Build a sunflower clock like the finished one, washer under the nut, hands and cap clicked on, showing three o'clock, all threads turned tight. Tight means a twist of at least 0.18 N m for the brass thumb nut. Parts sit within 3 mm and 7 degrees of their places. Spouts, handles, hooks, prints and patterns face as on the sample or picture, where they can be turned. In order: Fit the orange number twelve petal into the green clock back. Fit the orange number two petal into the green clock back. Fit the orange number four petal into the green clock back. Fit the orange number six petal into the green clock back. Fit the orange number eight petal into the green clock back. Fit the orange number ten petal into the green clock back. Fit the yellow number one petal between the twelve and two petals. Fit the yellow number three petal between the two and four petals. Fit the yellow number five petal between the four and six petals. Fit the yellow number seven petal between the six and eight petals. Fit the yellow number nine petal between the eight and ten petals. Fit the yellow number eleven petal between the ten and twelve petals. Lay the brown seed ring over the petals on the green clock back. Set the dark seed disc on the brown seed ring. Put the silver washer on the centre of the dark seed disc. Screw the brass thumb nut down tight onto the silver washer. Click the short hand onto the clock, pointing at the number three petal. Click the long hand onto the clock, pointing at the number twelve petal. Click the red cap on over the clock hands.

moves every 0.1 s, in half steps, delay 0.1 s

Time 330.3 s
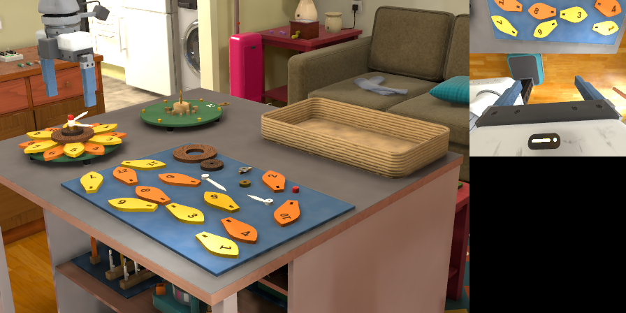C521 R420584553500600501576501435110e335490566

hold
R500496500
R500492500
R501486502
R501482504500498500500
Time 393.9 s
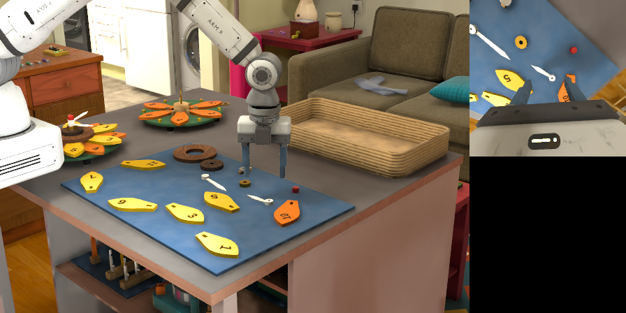C521 R515637579500600500599501485066e445520591

R536514425500514500500
R526520446500510500500
R515524466499506498500
R506520486498504499500
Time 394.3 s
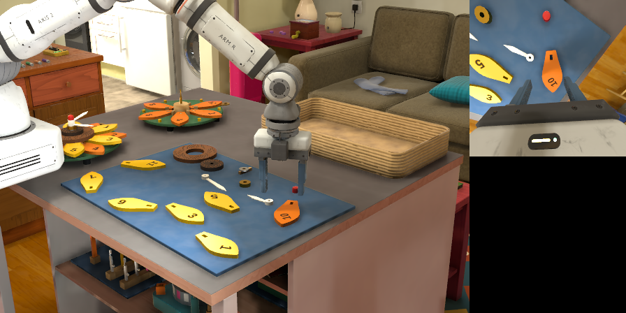C521 R523640563500600501597501474066e449529583

R503514495
R502508499500500500500
hold
hold
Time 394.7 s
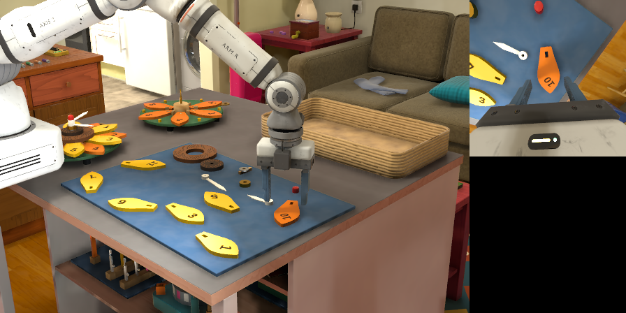C521 R524643561500600500596500473066e450533582

hold
hold
R501508502
R503518503
R503526503
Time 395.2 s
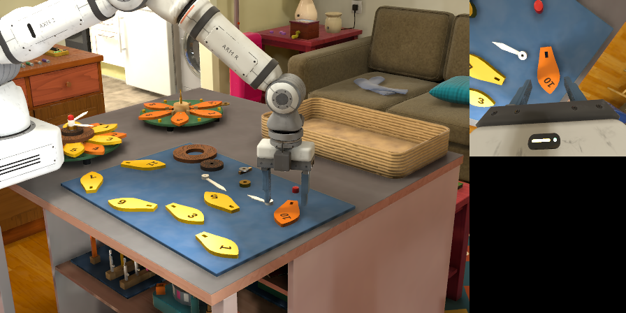C521 R524644561500600500596500473066e450533582

R502530501
R502528501
R501522502
R498512501
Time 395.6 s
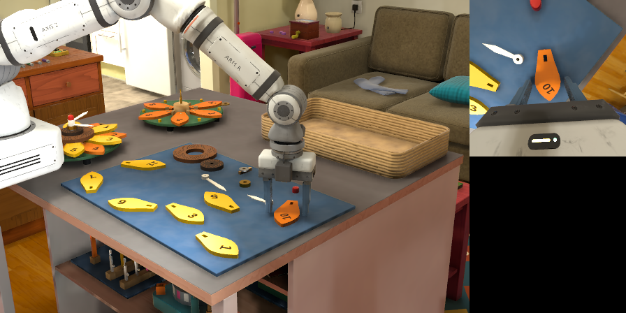C521 R525650561500600500596500473066e452537581

hold
hold
R500500500500500500460
R500500500500500500460
R500500500500500500460
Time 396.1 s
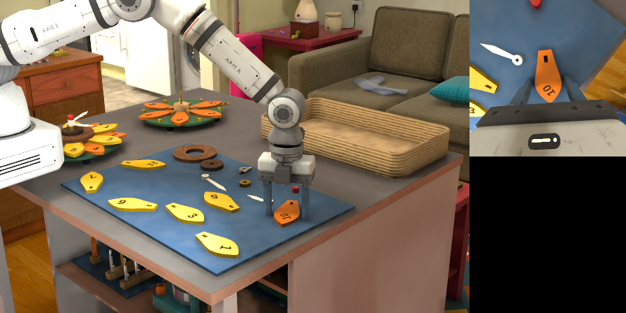C521 R525651561500600500596500473066e452538581

R500500500500500500460
R500500500500500500490
R500500500500500500490
R500500500500500500490
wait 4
R500488500
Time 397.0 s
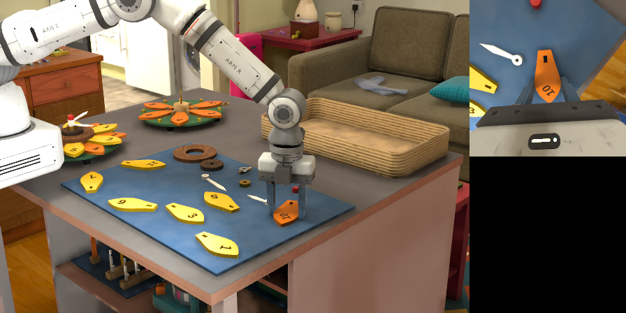C521 R525651561500600500596500473052e452538581

R500474500
R499454504
R497438509500504500500
R491426528500512500500
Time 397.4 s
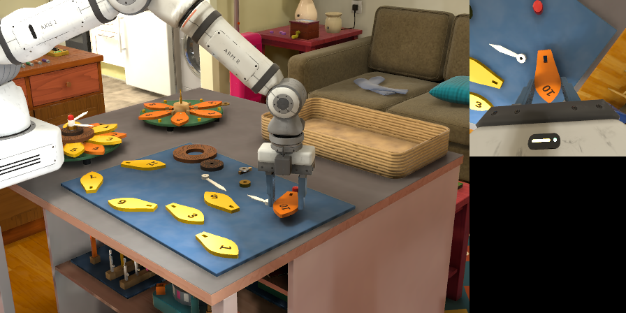C521 R524644562500600500596500472052e451535582

R484422546500518500500
R477428569500526500500
R472440588501536502500
R467462599501540502500
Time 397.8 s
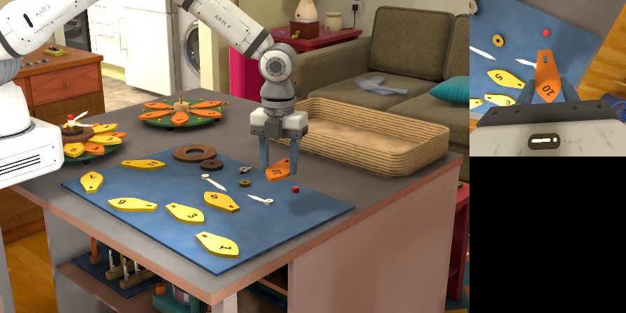C521 R520629574501600500590499457052e445521588

R466480604500540500500
R466494604502542499500
R466498604502542499500
R466500604502542499500
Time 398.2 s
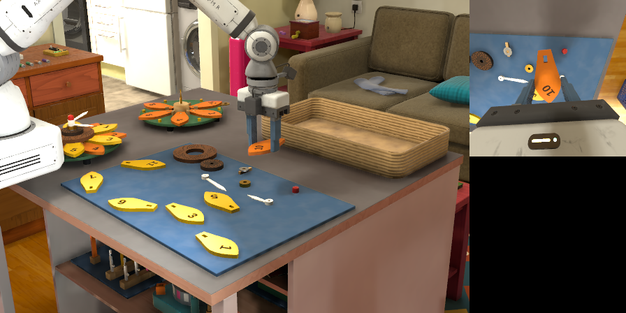C521 R513625596500600500573500431052e440511600

R464498604500542500500
R464498604501542502500
R466500604502542501500
R466500604502542499500
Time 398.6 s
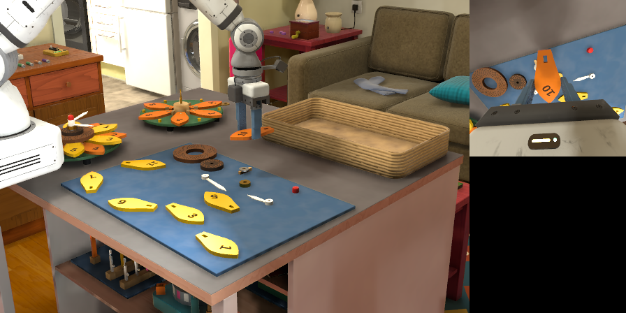C521 R505625618500600499548500412052e436506611

R465500602502542499500
R464500603502542499500
R466500604500542500500
R466498604500544500500
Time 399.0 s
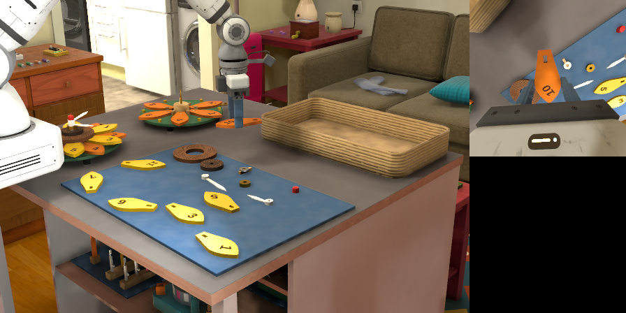C521 R498625640500600500518500402052e432504622

R464498604502544499500
R464500604502542499500
R464500604502542501500
R466500604502542501500
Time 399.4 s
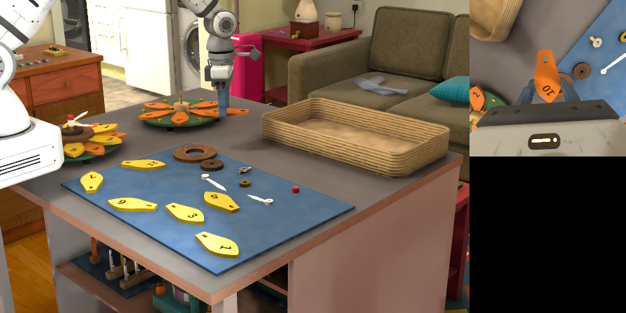C521 R490625663500600500487500401052e428503634

R465498602502542499500
R464500603500542500500
R464500604500542500500
R466500604502542499500
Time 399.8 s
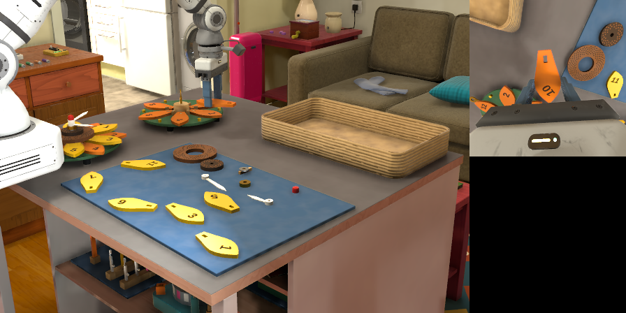C521 R482625685500600499456499410052e424505645

R466498604502542499500
R464500603502542499500
R464500604502542499500
R465500602500544500500
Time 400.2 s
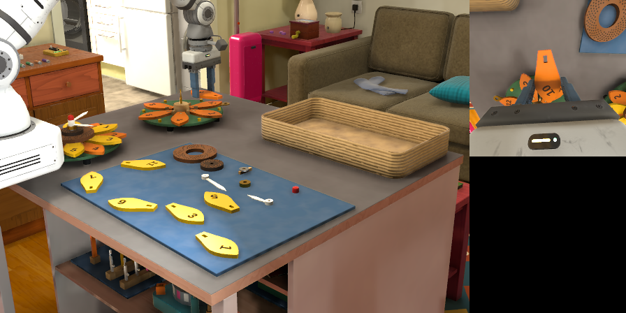C521 R475625707500600500431500428052e420509657

R465500602501544502500
R464500604502542501500
R464500604502542499500
R464498603502542499500
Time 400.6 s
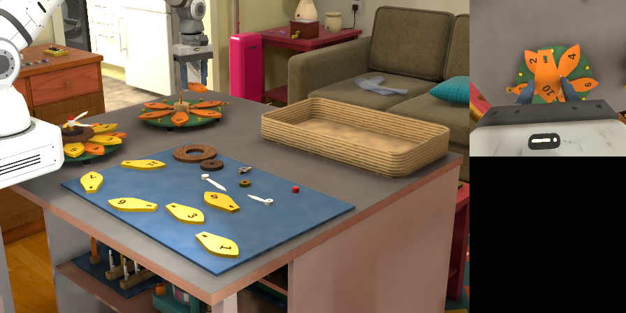C521 R467625730500600500412499453052e417517668

R465500602502542499500
R467500599502540499500
R467502593500538500500
R473512577500532500500
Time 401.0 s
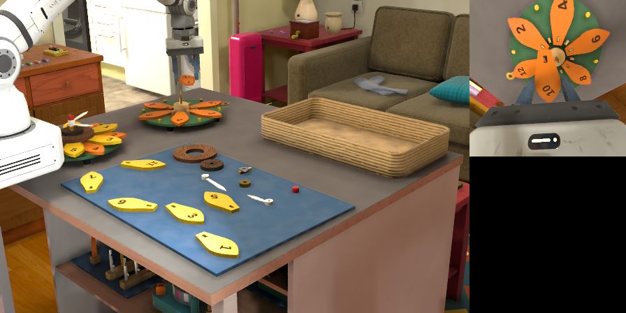C521 R459625752500600500402500482052e413527680

R481526556502524499500
R491540532502514499500
R494550516
R497554505500502500500
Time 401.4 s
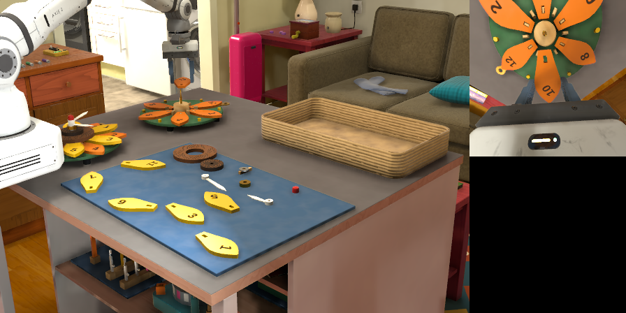C521 R456632762500600500400500498052e411539687

R501550502
R499538498
R499524498
R499512498
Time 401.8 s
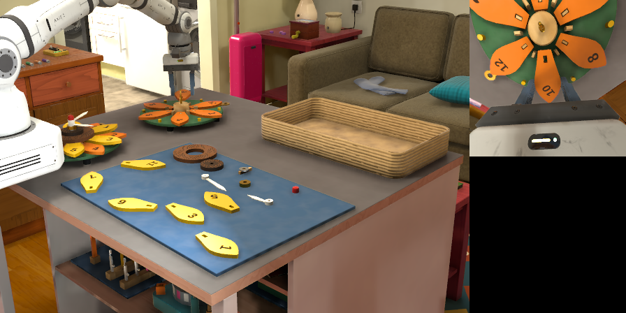C521 R456641763500600500400500498052e412546689

R500504500
hold
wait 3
R500504500
R500508500
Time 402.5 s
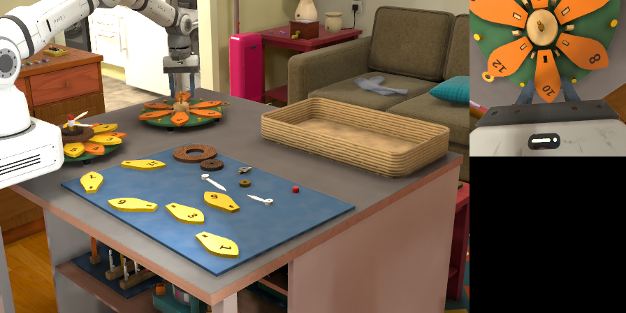C521 R456642763500600500400500498052e412547690

R500510500
R499512498
R499512498
R500512500
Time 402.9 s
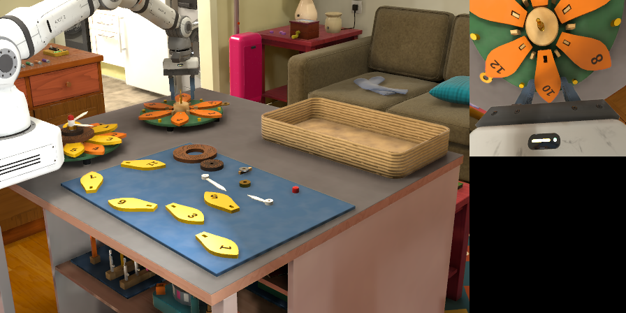C521 R456645763500600500400500498052e413548690

R500508500
R500506500500500500514
R500502500
R500502500
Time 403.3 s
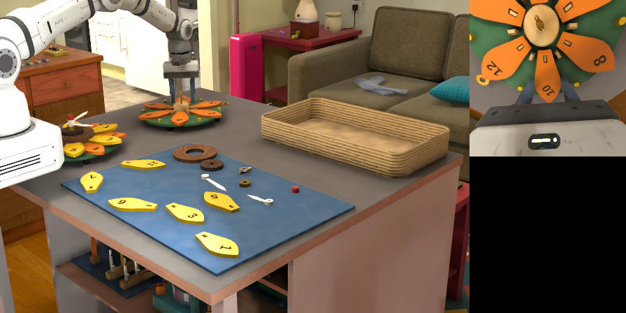C521 R456647763500600500400500498052e413549690

hold
hold
hold
R499488498
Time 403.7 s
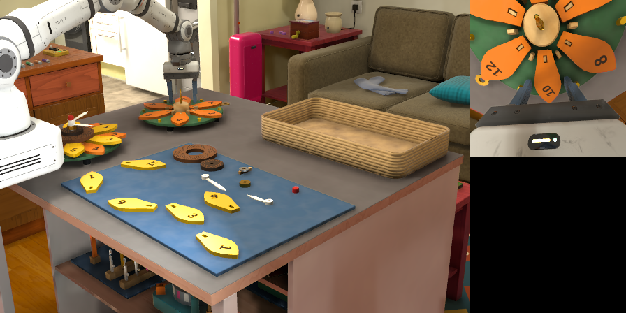C521 R456647763500600500400500498066e413550690

R499474498
R501454496
R501442489500498500500
R505432474
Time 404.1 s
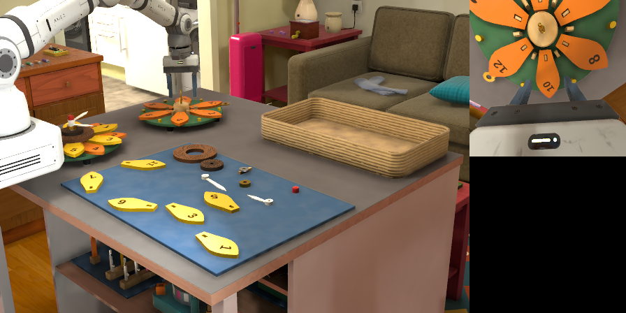C521 R456640762500600500400500498066e412546689

R507432452500496500500
R510440428500494500500
R511456411500492500500
R514476400500492500500
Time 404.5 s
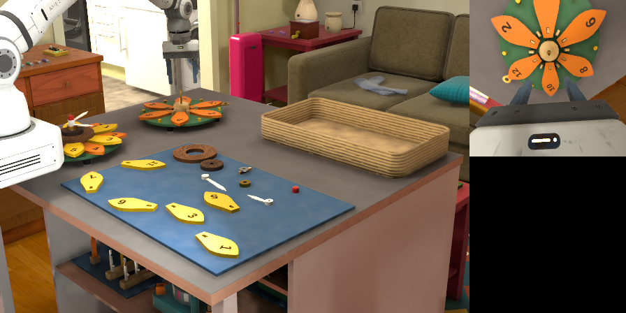C521 R458627750500600500400500494066e412530682

R515492395498492501500
R514498394498490501500
R515498395500490500500
R514498394500492500500
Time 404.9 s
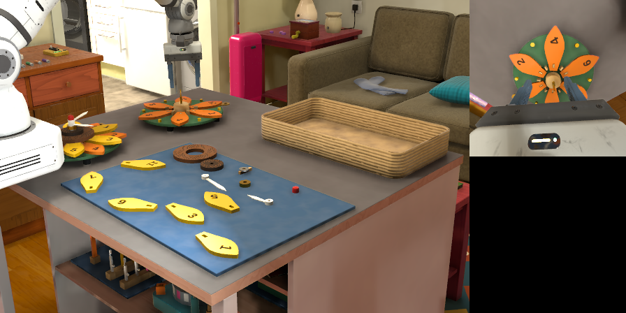C521 R461625728500600500401500487066e413515670

R514500394498492501500
R515500395498490501500
R515500395498490501500
R514498394498492501500
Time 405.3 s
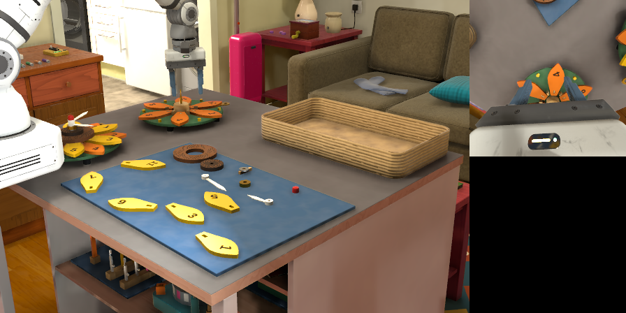C521 R464625705500600500402500481066e414506658

R516498393500492500500
R516500393500492500500
R514500394498492501500
R515500395498490501500
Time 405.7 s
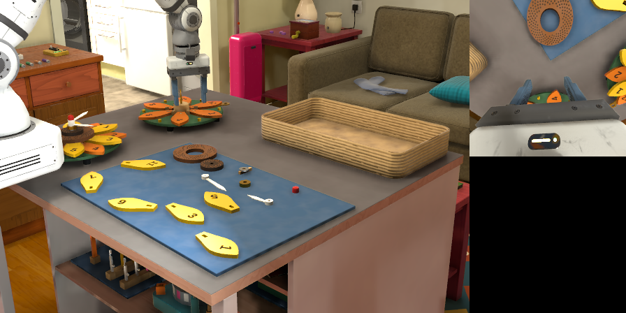C521 R467625682500600501403500475066e416499646

R515500395500490500500
R514498394500492500500
R514498394498492501500
R515500395498492499500
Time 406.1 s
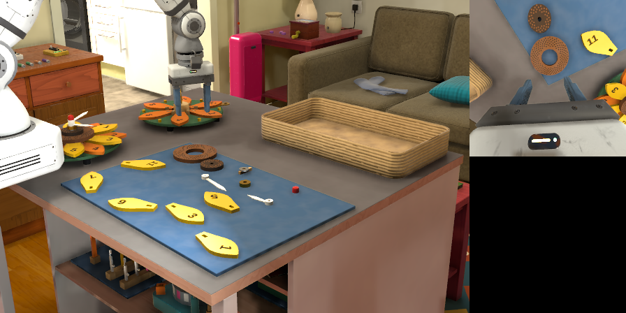C521 R471625659500600501405500468066e418495634

R517500395498492499500
R514500394498490501500
R514500394500490500500
R514500394500492500500
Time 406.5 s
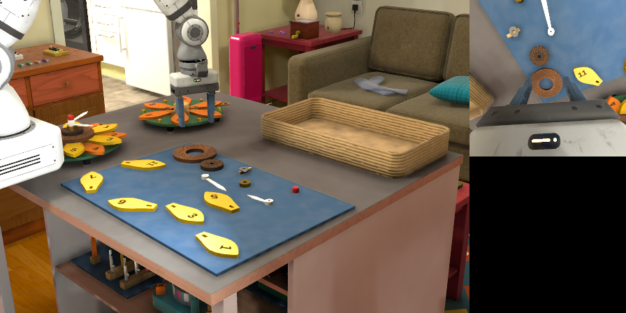C521 R474625636500600500408500462066e419493623

R514498394498492501500
R514500394498492501500
R514500394498492501500
R514500394498490501500
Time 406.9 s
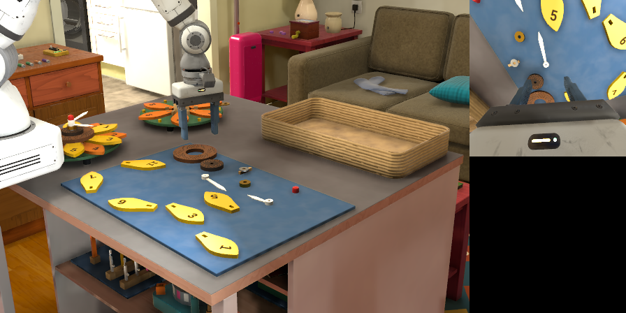C521 R477625614500600501410500456066e421493611

R514500394500490500500
R515500395499492498500
R516500393498492499500
R514500394498492501500
